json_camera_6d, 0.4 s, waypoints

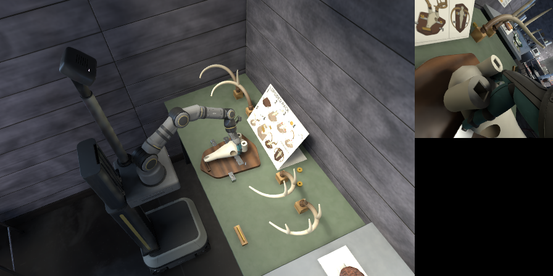R 167 53 1697, -1 60 80, 39 74 -55, 81, tips 14 -11 103, 19 91 102, 4 93 104. Base. Camera 1460, -9 -61 -79
{"arm": {"position": [0.167, 0.053, 1.697], "rotation": [0.919, -0.312, 0.239, 0.393, 0.739, -0.546], "gripper": 0.081, "thumb": [0.014, -0.011, 0.103], "index": [0.019, 0.091, 0.102], "middle": [0.004, 0.093, 0.104]}, "base": [0.000, 0.000, 0.000]}

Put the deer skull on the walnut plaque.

{"arm": {"position": [0.187, 0.050, 1.697], "rotation": [0.919, -0.308, 0.245, 0.394, 0.745, -0.539], "gripper": 0.075, "thumb": [0.010, 0.020, 0.105], "index": [0.018, 0.067, 0.106], "middle": [0.004, 0.071, 0.106]}, "base": [0.000, 0.000, 0.000]}
